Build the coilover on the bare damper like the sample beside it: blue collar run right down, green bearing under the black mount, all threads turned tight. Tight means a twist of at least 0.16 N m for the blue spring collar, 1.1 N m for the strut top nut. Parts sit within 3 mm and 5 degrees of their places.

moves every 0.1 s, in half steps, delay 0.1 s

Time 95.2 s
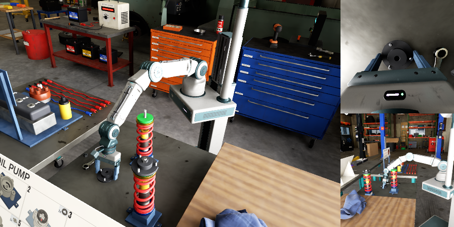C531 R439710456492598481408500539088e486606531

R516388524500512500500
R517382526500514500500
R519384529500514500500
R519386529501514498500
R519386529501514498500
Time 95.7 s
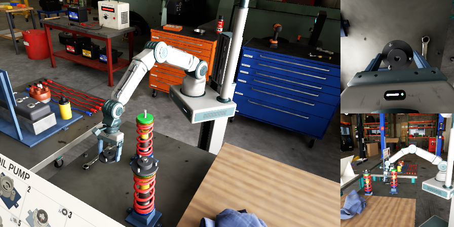C531 R443682462490598481413500549088e492580538

R519386529502516501500
R519386529500516500500
R523386528500516500500
R524386530500516500500
R533390531500516500500
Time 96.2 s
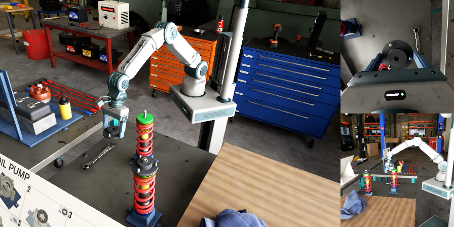C531 R448654470487598483420500561088e503561548

R543394530500518500500
R558406528500520500500
R574418526500522500500
R591444523502520499500
R599470519502518499500
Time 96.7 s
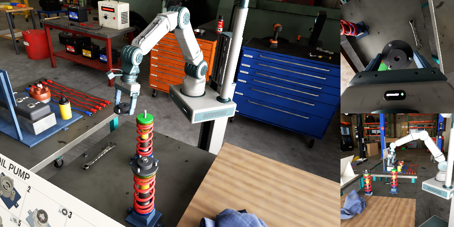C531 R463630477484598485432500574088e519547558

R590494513500514500500
R573506507500512500500
R541506504
R515502500
hold
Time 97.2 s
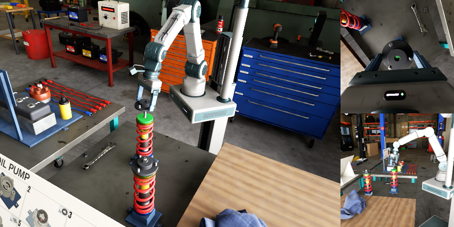C531 R481629479483598488440500580088e527543561

hold
hold
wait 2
R499502502
R499508502
R499516502
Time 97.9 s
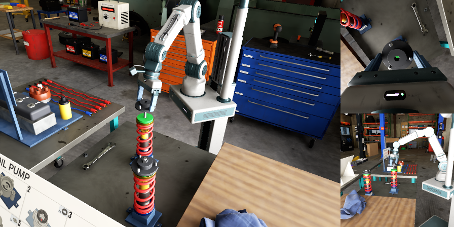C531 R481630479484598488440500580088e527543561

R500522500
R502528501
R501528502
R499526502
R500526500
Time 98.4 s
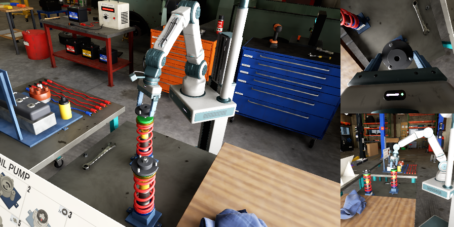C531 R481637479484598488440500580088e525544558

R500528500
R501526502
R499514502
hold
hold
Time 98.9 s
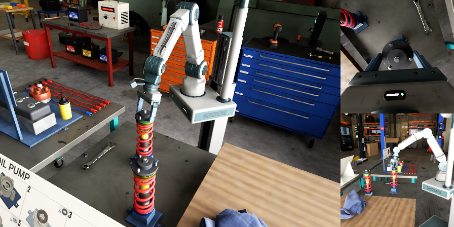C531 R481643479484598488440500580088e524546557

R500500500500500500518
R500498500
R500496500
R500492500
R497478497
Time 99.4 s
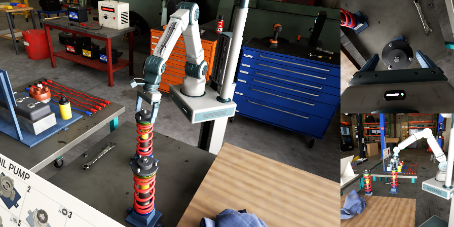C531 R481643479484598487440500580106e524545557

R490464491500498500500
R480466477502486499500
R471482464505472497500
R455508447506462493500
R441530438508454494500
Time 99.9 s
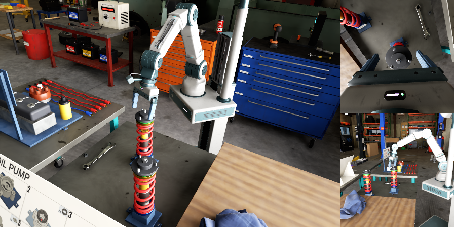C531 R476637474487598488430499571106e518550553

R431550446508452494500
R428560462506454493460
R430562483506456495460
R432562498507456498460
R439560507510454503460
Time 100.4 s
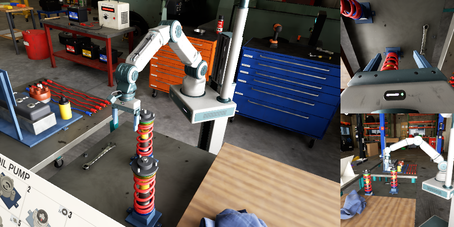C531 R458650464497600492407500537066e500569541

R443558514511452505468
R444558519511448505500
R440562526511448503500
R434566530510448503500
R433570534509448505500
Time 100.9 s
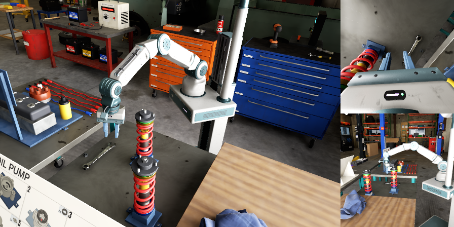C531 R442666468496600501400496492034e489584539

R432572538511448505500
R430576539511448505500
R429578541511448505500
R427578543511448505500
R427576541511448505500
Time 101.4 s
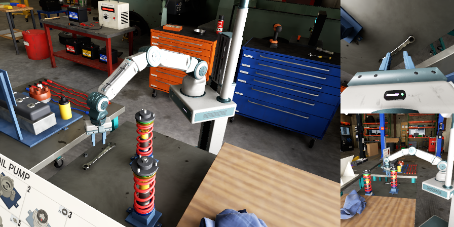C531 R424686479490599508416495447034e479600540

R428576539511448505500
R435568537509452505500
R447558532509460505500
R468534517506476502500
R488512505502492501500
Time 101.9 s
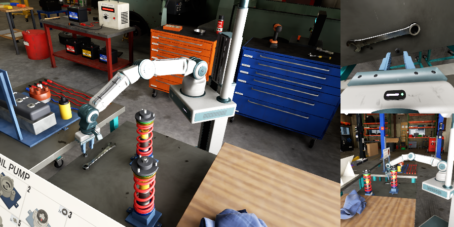C531 R408704488483598511444500417034e474616541

hold
hold
hold
R495516503
R492532506500498500500
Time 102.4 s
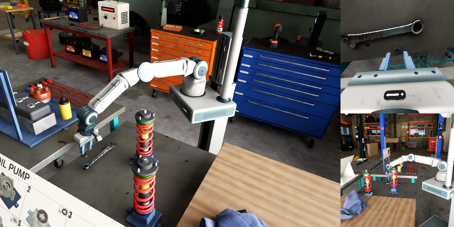C531 R407704488483598511445500416034e474617541

R491540508
R492534506
R495524503499500502500
R498514501
hold
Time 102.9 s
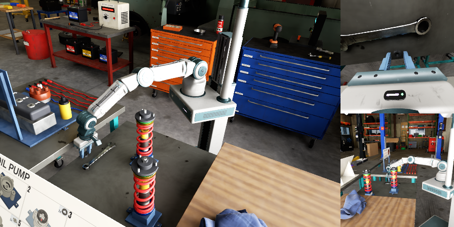C531 R405712489482598511446500416034e473623541

hold
R500500500500500500479
hold
R500500500
hold
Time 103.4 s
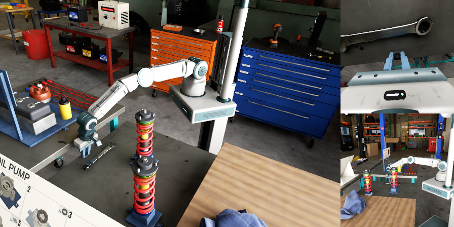C531 R405713489482598511446500416018e473624541

R500500500500500500493
R500500500500500500504
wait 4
R506472500
R515444498500498500500
R533416495500492500500
R550408494501488498500
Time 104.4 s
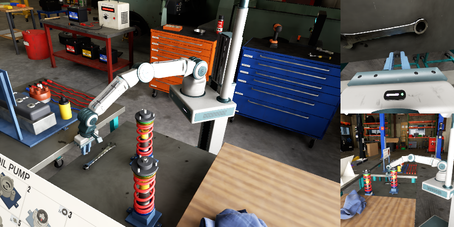C531 R408703489482598511448500414018e474612542

R559402493500486500500
R562402494500484500500
R563404492501484498500
R562404494501486498500
R561406493501486498500e532422526
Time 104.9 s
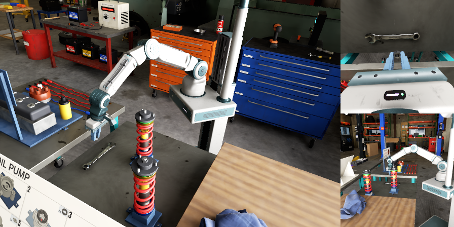C531 R424678487480598508460499408018e482584547

R563404492500486500500
R561406493500486500500
R563406492501484498500
R563406492501484498500
R565408492500484500500
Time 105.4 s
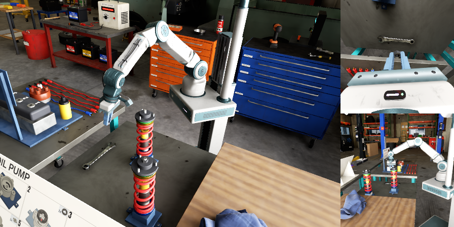C531 R442651485480598505475499403018e492565554

R569410492500484500500
R576416491501482498500
R580424491502480499500
R589434489502480501500
R598452488500482500500
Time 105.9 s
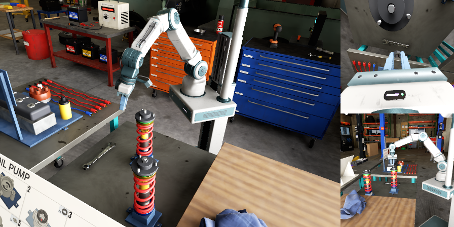C531 R461632482479598502490500401018e505553560

R600472488500484500500
R586494491500488500500
R567510491501490498500
R537512495
R513504498
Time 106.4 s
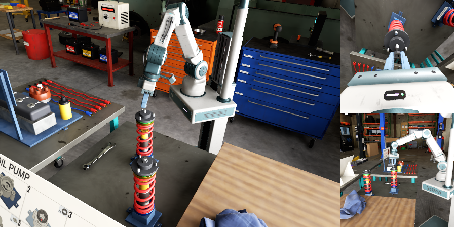C531 R481630480479598500500500400018e513548561

hold
hold
hold
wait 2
R496506501
R491510502
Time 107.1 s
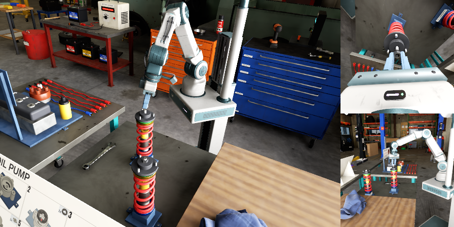C531 R480631480479598500500500400018e513548561

R491516502
R498518501
R502520501
R502520501
R500516500
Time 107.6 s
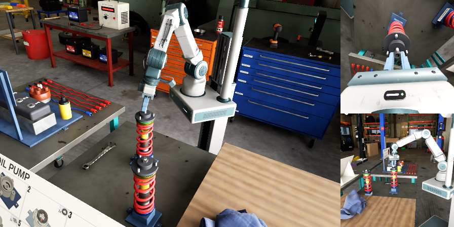C531 R480634480479598500500500400018e512548560

hold
hold
R500508500500500500500
R500500500
R502498499
hold
